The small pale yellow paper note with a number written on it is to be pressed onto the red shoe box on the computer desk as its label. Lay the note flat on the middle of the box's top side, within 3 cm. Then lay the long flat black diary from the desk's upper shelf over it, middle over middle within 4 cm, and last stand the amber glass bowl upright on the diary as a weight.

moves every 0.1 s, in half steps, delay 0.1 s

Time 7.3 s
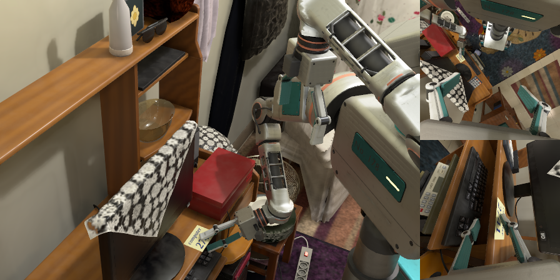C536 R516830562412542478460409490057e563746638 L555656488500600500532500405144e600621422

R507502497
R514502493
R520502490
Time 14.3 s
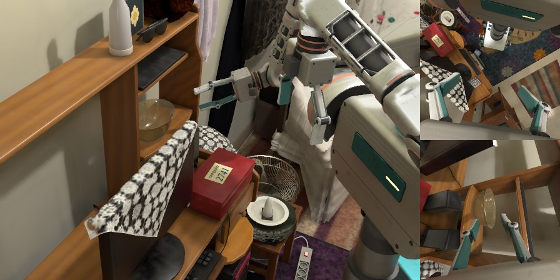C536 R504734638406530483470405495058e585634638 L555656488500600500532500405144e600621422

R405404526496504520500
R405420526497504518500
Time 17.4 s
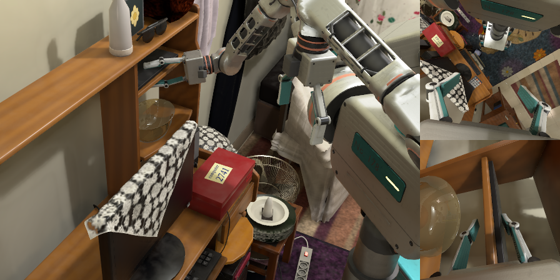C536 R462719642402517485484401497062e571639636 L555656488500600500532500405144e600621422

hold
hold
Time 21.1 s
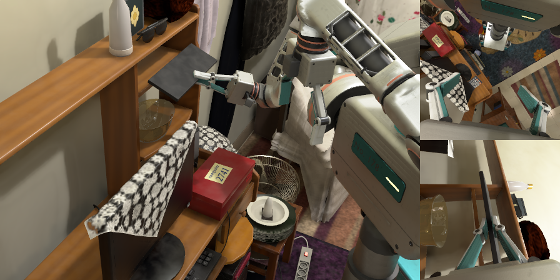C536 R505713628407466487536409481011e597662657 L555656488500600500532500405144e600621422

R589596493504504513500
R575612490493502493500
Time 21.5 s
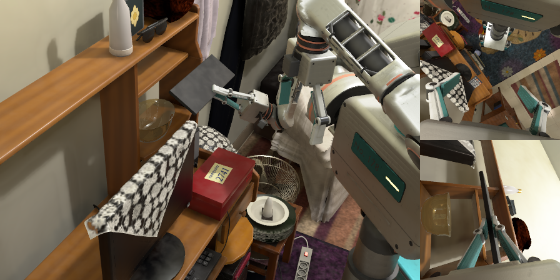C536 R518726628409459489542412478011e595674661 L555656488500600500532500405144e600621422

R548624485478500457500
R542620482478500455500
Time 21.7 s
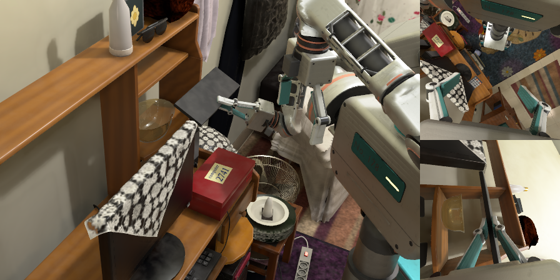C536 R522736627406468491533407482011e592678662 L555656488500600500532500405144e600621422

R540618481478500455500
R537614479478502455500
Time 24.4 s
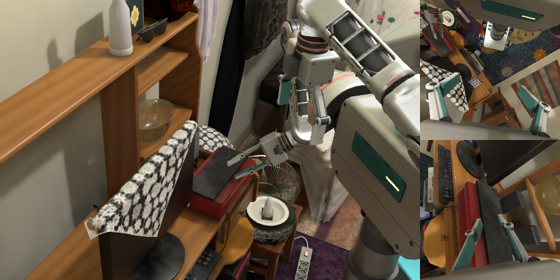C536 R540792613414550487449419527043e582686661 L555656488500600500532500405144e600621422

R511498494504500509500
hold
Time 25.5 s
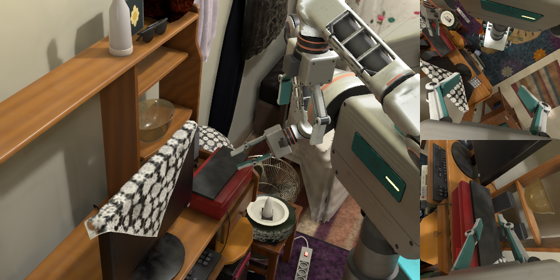C536 R540781621413547488451416526043e587672659 L555656488500600500532500405144e600621422

R432398546505496483500
R415402528505496476503
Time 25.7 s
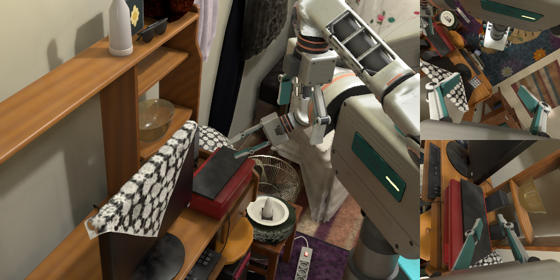C536 R535773626415551487448418524043e589657654 L555656488500600500532500405144e600621422

R404406514505496473500e491344398
R399408507508496469500e480358386
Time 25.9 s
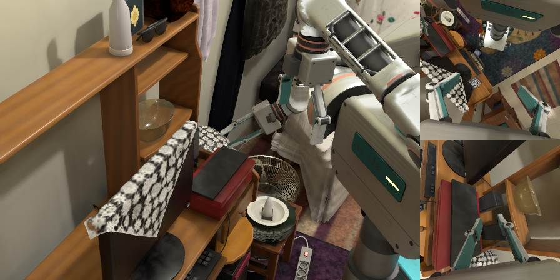C536 R529767628418555487443421522043e589651651 L555656488500600500532500405144e600621422

R404414503510496467500e471372378
R412420501511496465500e480394386
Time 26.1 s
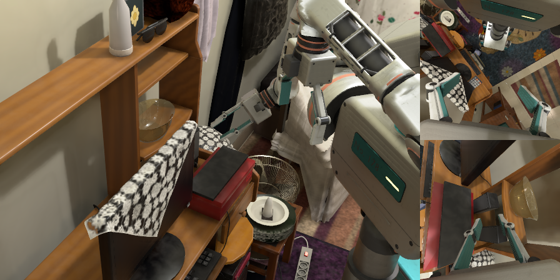C536 R521759628423563488436426520046e588638642 L555656488500600500532500405144e600621422

R427436500509498467500e511432425
R444452503507500473500e542468472
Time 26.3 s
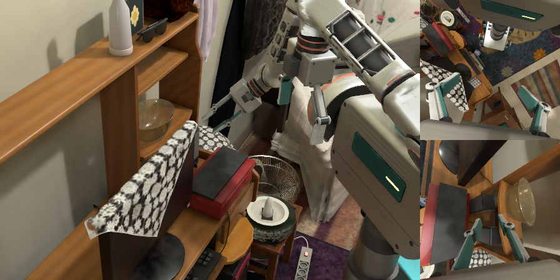C536 R512752628432572489427434516046e586626628 L555656487500600500532500405144e600621422

R460464504506500479500e566502517
R470470506505500483500e580530550
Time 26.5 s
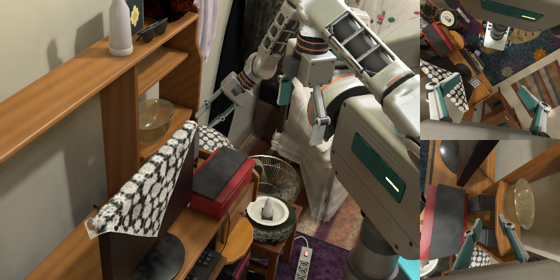C536 R508749628437577491422439515046e591625628 L555656488500600500532500405144e600621422

R473474505505500483500e597570586
R466470510508502479500e583590596
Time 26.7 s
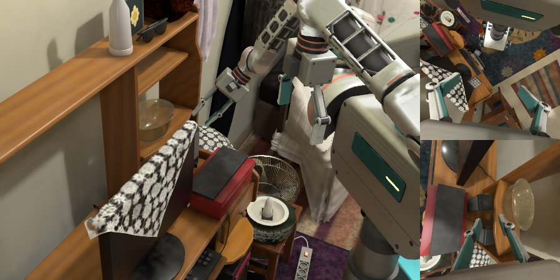C536 R507747628440579491420441514046e594626631 L555656488500600500532500405144e600621422

R455460510512502472500e529574571
R446450508514502462503
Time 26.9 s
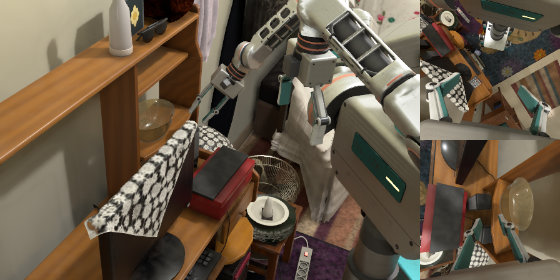C536 R502744629446584494416447514046e603636642 L556656488500600500532500405144e600621422

R438446506515500456500
R432456503514500458500
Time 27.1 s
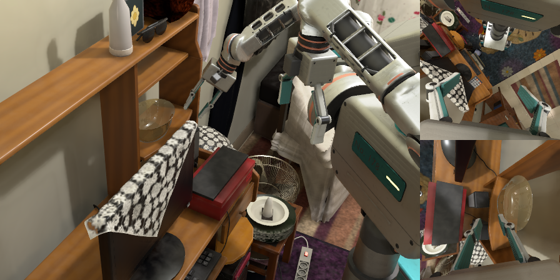C536 R499740630453588497412454512049e601638643 L556656488500600500532500405144e600621422

R433484509510500467500
R438510514506500479500
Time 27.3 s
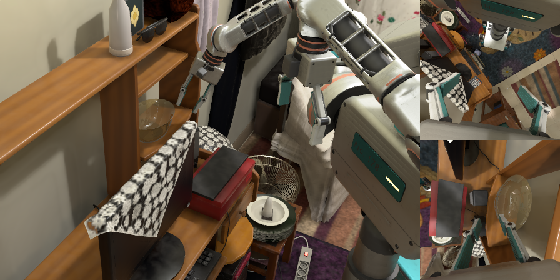C536 R492736630467594502406467510049e589637641 L555656488500600500532500405144e600621422

R450524517
R465524513
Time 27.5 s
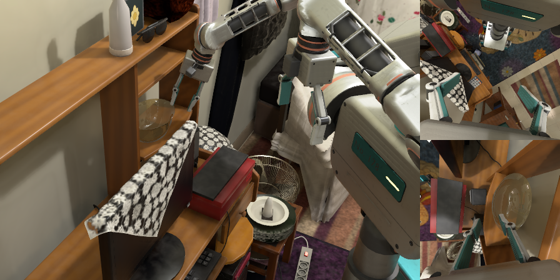C536 R488738632470596503405470510049e584638641 L555656488500600500532500405144e600621422

R480514508
hold
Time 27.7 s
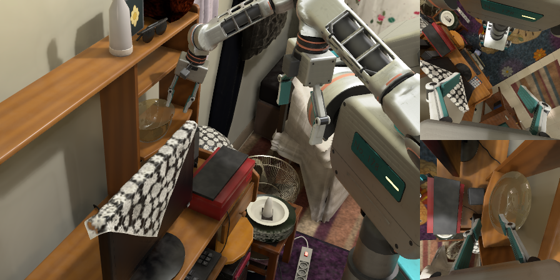C536 R485740633471596503405471510049e579641642 L555656488500600500532500405144e600621422

R498502502
hold
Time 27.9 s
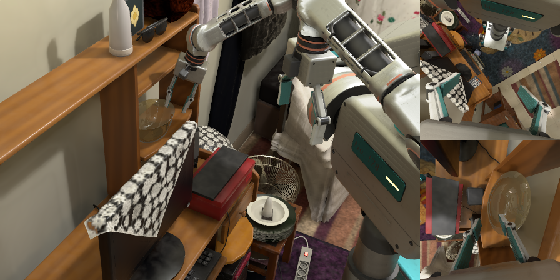C536 R484740633471596503405471510049e579641642 L555656488500600500532500405144e600621422

hold
R498518502500500500497
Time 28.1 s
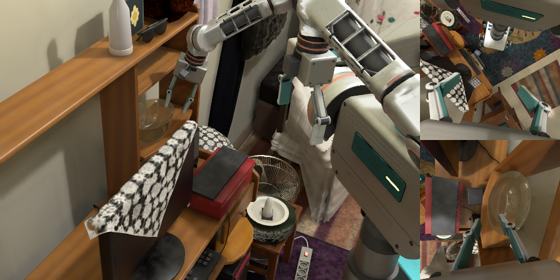C536 R484740633471596503405471510049e579641642 L555656488500600500532500405144e600621422

R493536505500502500495
R487558506
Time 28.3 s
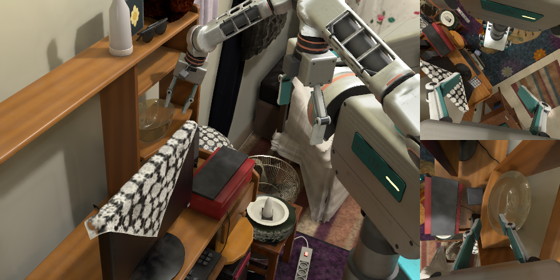C536 R484741633471596503405471510048e579642642 L555656488500600500532500405144e600621422

R481570504
R481566502
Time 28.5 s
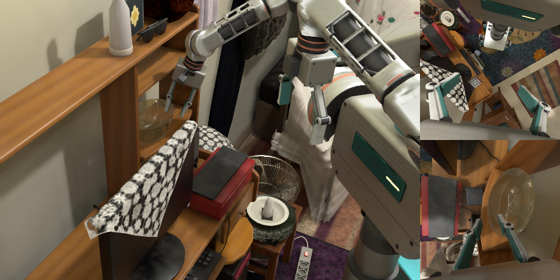C536 R483746633471596503405471511044e577643642 L555656488500600500532500405144e600621422

R483554503
R489532502
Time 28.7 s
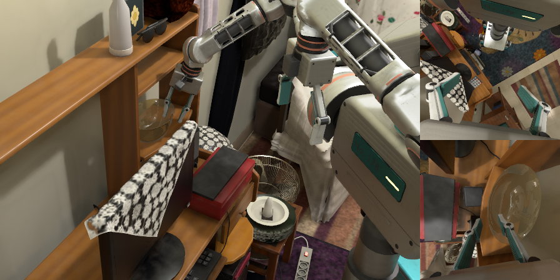C536 R481753634471596503405471511044e572647643 L555656488500600500532500405144e600621422

hold
hold
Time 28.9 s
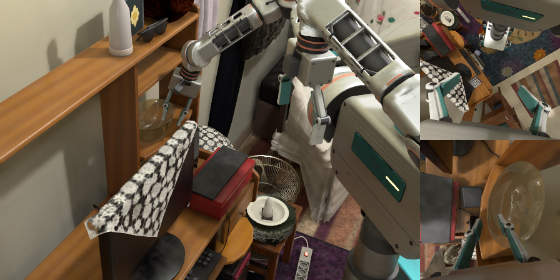C536 R480755634471596503405471511044e571648644 L555656488500600500532500405144e600621422

R500502500500500500460
R500502500500500500460
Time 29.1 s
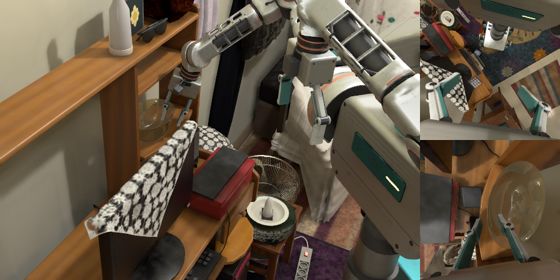C536 R480755634471596503405471511044e571648644 L555656488500600500532500405144e600621422

R500500500500500500460
R500500500500500500462
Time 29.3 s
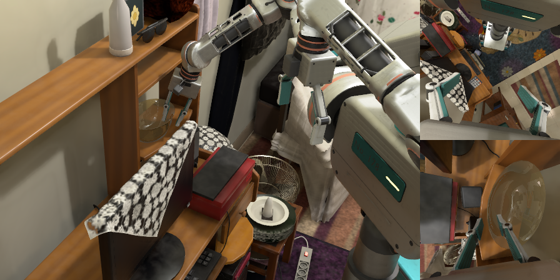C536 R480755634471596503405471511015e571649644 L555656488500600500532500405144e600621422

hold
hold
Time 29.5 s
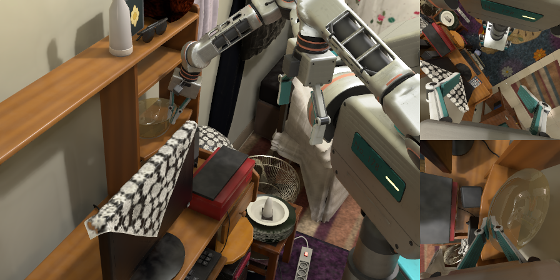C536 R480755634471596503405471511005e571649644 L555656488500600500532500405144e600621422

hold
hold
hold
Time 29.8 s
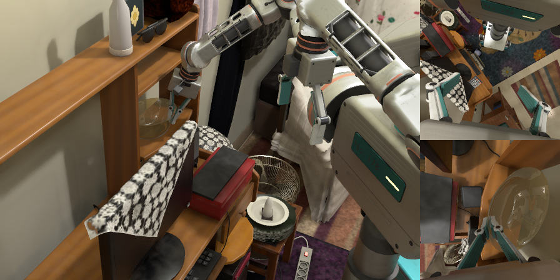C536 R481755634472596503405472511005e570648644 L555656488500600500532500405144e600621422

hold
R500496498
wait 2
R509484496
R524474494502496502500
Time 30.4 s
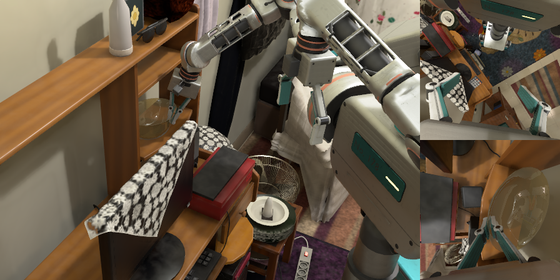C536 R481755634472596503405472511005e570648643 L555656488500600500532500405144e600621422

R552468504502486502500
R582472516502474500500
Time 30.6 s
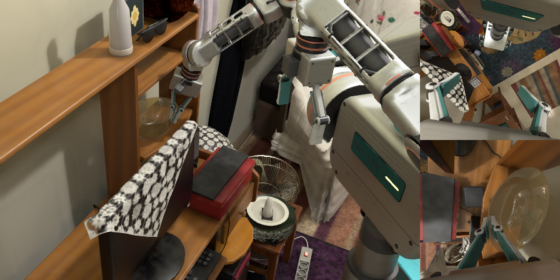C536 R483753633472596503405472510005e572647643 L555656488500600500532500405144e600621422

R606478521502464500500
R621490516500458498500
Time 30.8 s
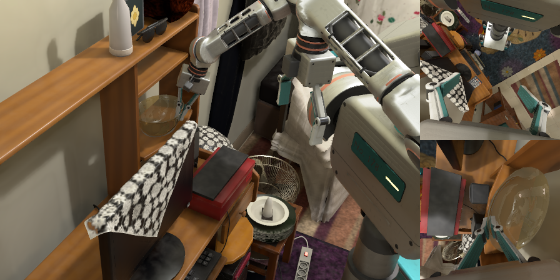C536 R492750635472596501404472499005e583645646 L555656488500600500532500405144e600621422

R625498498500454498500
R625506484500454498500
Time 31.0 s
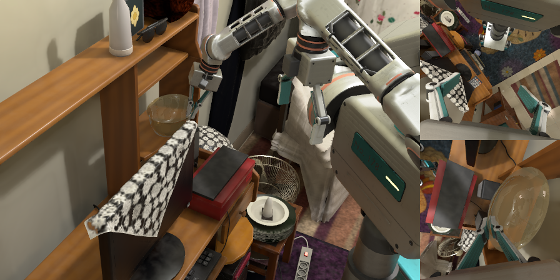C536 R502750636472596497405472487005e593645648 L555656488500600500532500405144e600621422

R625510474500454498500
R624514471498452498500
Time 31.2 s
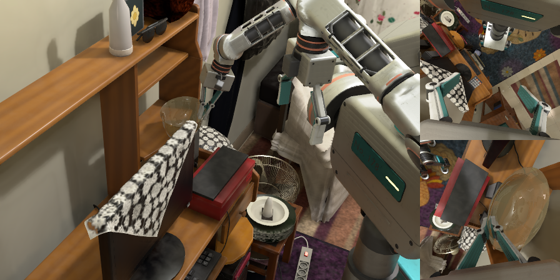C536 R509751635473596495407473477005e597645648 L555656488500600500532500405144e600621422

R613526475498452498500
R597540482498452498500
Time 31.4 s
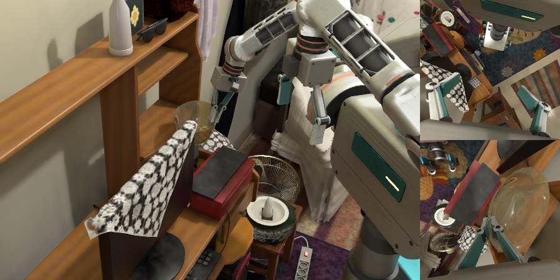C536 R522753632475596490412473462005e610646649 L555656488500600500532500405144e600621422

R575564492498452500500
R555582503500454500500
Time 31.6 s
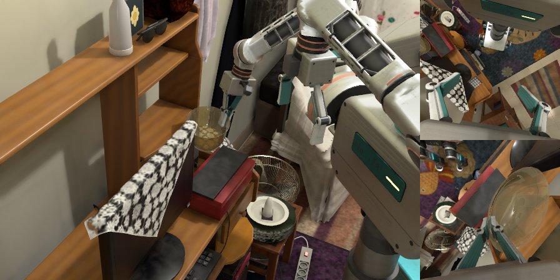C536 R527756631477597487416474453005e612647650 L555656488500600500532500405144e600621422

R537590507500460500500e502560531
R525586509500468500500e490556529
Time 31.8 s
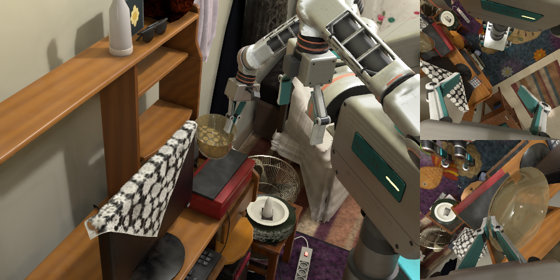C536 R532765632480597484424474440005e614654653 L555656488500600500532500405144e600621422

R513576505500478502500e485552526
R508566502e480538519
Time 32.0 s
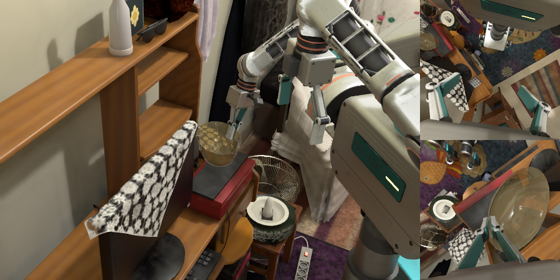C536 R534772633481597483429475434005e613658655 L555656488500600500532500405144e600621422

R504554501
R502542500498498502500
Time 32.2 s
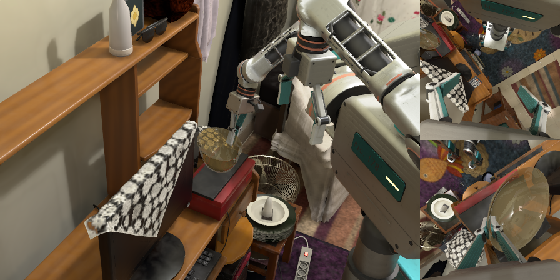C536 R534777633481597483430474433005e611661657 L555656488500600500532500405144e600621422

R502526498
hold
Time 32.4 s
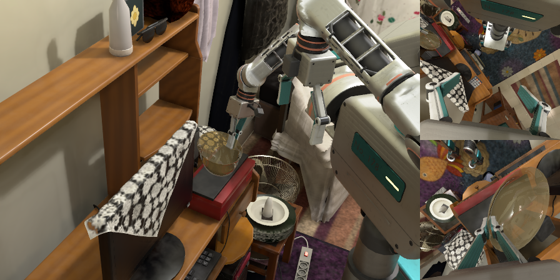C536 R534780633481597482431474433005e609662657 L555656488500600500532500405144e600621422

hold
hold
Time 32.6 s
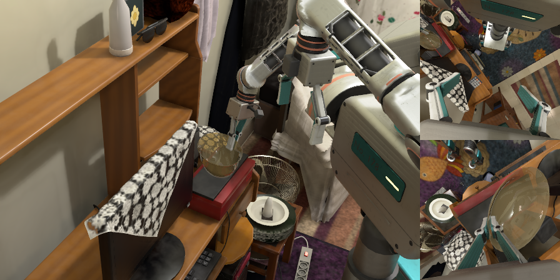C536 R534781633481597482431474433005e609662657 L555656488500600500532500405144e600621422

hold
R500500500
R500504500498498502500
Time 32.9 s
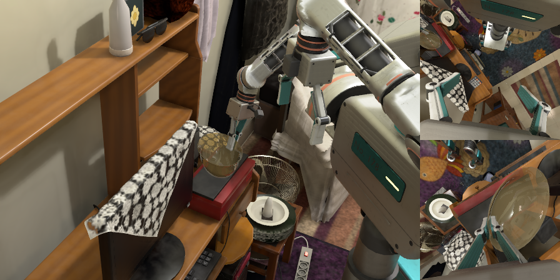C536 R534781633481597482431474433005e609662657 L555656488500600500532500405144e600621422

R500508502
R500510502
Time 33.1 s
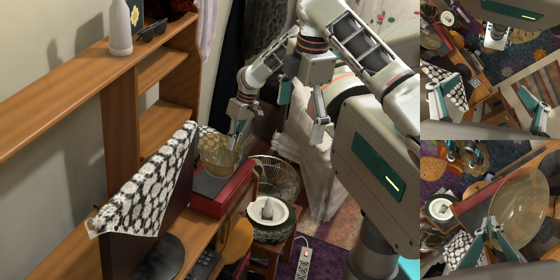C536 R534782633482597482431474432005e609663658 L555656488500600500532500405144e600621422

R500510502
R500510500
